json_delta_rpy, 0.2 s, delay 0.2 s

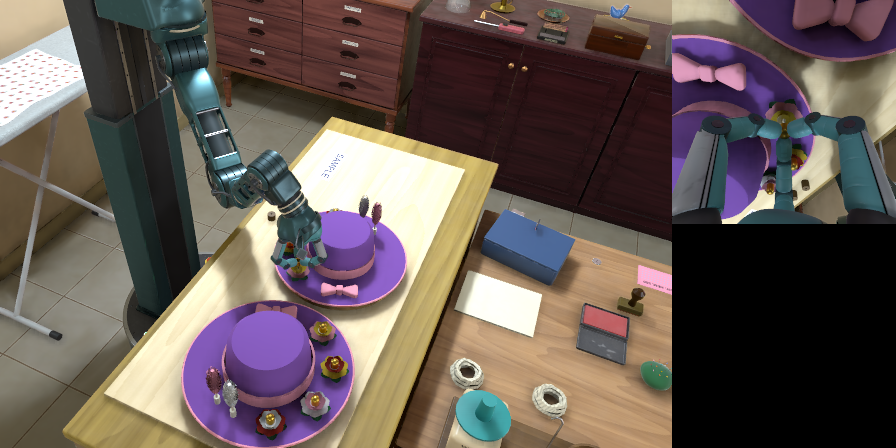R 528 -249 76, -1 0 -100, -100 -2 1, 10, tips 0 -12 135, 12 7 136, -12 7 136. Base. Camera 931 -1026 1001, -28 68 -68, 90 42 5

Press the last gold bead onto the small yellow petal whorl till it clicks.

{"arm": {"position": {"x": 0.4, "y": -0.3, "z": -6.6}, "grip": 0.00}}
